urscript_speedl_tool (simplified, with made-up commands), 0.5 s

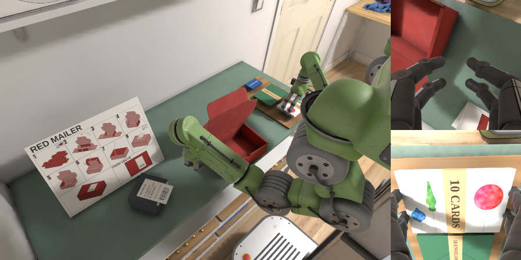R 500 849 966, 1 100 0, -75 1 -66, 126, tips 18 -80 143, 18 79 143, -18 79 144, -18 -81 143. L 17 769 573, 19 93 30, -48 36 -80, 29, tips 18 22 147, 18 -23 147, -18 -22 146, -18 23 147. Base. Camera 1703, 0 73 68, 100 0 0

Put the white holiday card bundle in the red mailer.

right: speedl(in_tool([-0.007, 0.181, -0.091, -0.01, -0.01, 0.08]), a=5)
right: rq_move(0)
right: set_thumb([0.000, 0.000, 0.000])
right: set_index([0.000, 0.000, 0.000])
right: set_middle([0.000, 0.000, 0.000])
right: set_ring([0.000, 0.000, 0.000])
left: speedl(in_tool([0.000, 0.000, 0.000, 0.00, 0.00, 0.00]), a=5)
left: rq_move(196)
left: set_thumb([0.000, 0.000, 0.000])
left: set_index([0.000, 0.000, 0.000])
left: set_middle([0.000, 0.000, 0.000])
left: set_ring([0.000, 0.000, 0.000])
set_base([0.000, 0.000, 0.000])
